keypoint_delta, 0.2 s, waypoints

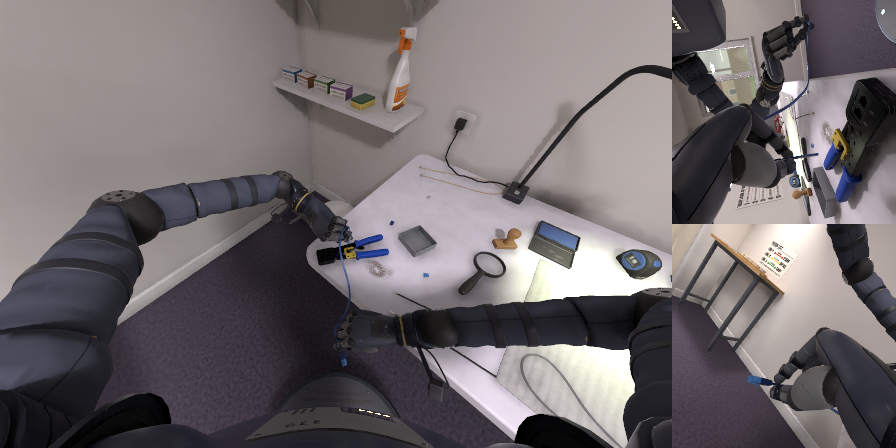R 11 577 123, -58 82 1, -82 -58 2, 0, tips 15 37 126, 17 54 126, 6 45 63, -10 44 56, -22 42 50. L 33 487 375, 84 54 10, -19 11 98, 0, tips 15 -41 124, 16 -53 125, 6 -45 64, -10 -43 56, -22 -42 51. Base. Head 2 50. Camera 1323, 0 76 65, 100 0 0

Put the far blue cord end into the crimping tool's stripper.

R500500500508506500492494500t501490499i499512499m500499505r500500503l500499501 L500500500t502490497i502509497m500500500r500501500l500500500 B500500500
